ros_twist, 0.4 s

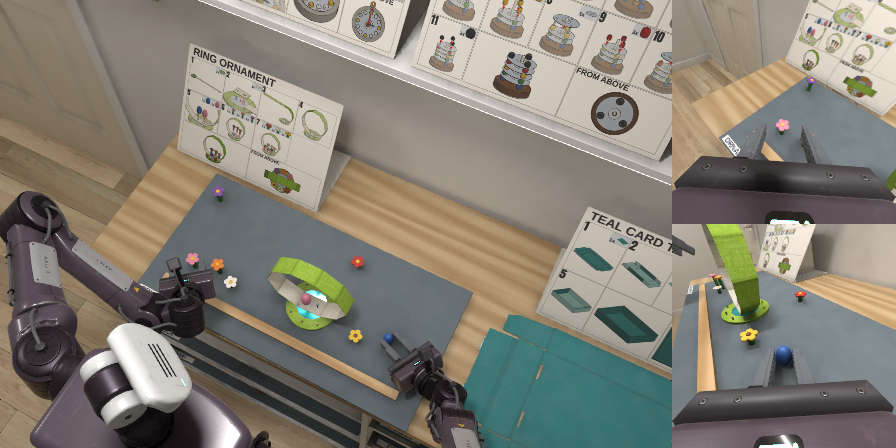R 510 -206 830, 44 81 -40, 88 -48 0, 24. L 422 256 939, 63 52 -57, 64 -77 0, 50. Base. Camera -43 -370 2398, 43 23 -87, 46 -89 -1

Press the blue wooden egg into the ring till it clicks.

right_twist: {linear: {x: 0.001, y: 0.001, z: 0.028}, angular: {x: 0.00, y: 0.00, z: 0.00}}
right_gripper: {position: 0.000}
left_twist: {linear: {x: 0.000, y: 0.000, z: 0.000}, angular: {x: 0.00, y: 0.00, z: 0.00}}
left_gripper: {position: 0.050}
cmd_vel: {linear: {x: 0.000, y: 0.000}, angular: {z: 0.000}}
